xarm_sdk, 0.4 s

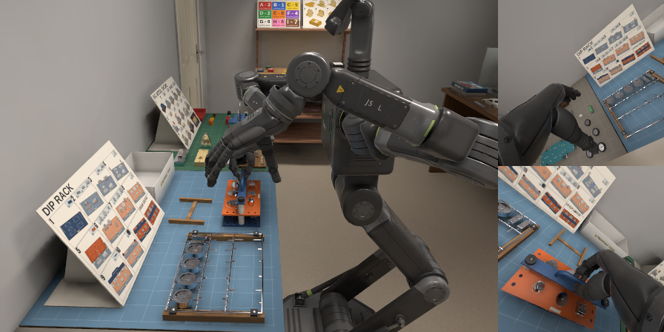R 337 -30 125, 0 0 -100, 100 -2 0, 3, tips 15 37 124, 25 54 126, 6 56 125, -10 40 62, -21 39 56. L 305 473 370, 0 0 -100, -100 0 0, 96, tips 15 12 123, 21 -106 124, 4 -106 125, -13 -107 122, -28 -104 102. Base. Camera 274 1121 687, 3 -91 -42, -100 -4 0
right.set_servo_cartesian([337.3, -29.5, 125.0, 180.0, 0.1, 88.6])
right.set_gripper_position(24)
right.move_thumb(14.8, 37.2, 124.0)
right.move_index(24.8, 54.3, 125.5)
right.move_middle(5.7, 55.7, 124.8)
right.move_ring(-9.8, 40.1, 62.3)
right.move_little(-20.8, 39.2, 56.1)
left.set_servo_cartesian([304.9, 473.3, 370.3, -179.8, -0.1, -89.9])
left.set_gripper_position(850)
left.move_thumb(15.0, 12.0, 123.1)
left.move_index(21.1, -105.6, 124.2)
left.move_middle(4.0, -106.2, 125.3)
left.move_ring(-12.6, -106.9, 121.5)
left.move_little(-28.2, -104.4, 102.2)
base.move(0.0, 0.0, 0.0)

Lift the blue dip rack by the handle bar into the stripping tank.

right.set_servo_cartesian([350.7, -32.8, 158.3, 179.8, 0.0, 88.6])
right.set_gripper_position(0)
right.move_thumb(16.9, 55.3, 117.0)
right.move_index(22.0, 44.2, 121.3)
right.move_middle(5.4, 47.1, 121.0)
right.move_ring(-9.8, 40.1, 59.3)
right.move_little(-20.8, 39.2, 54.1)
left.set_servo_cartesian([304.7, 473.3, 370.3, -179.8, -0.1, -89.9])
base.move(0.0, -0.1, 0.0)
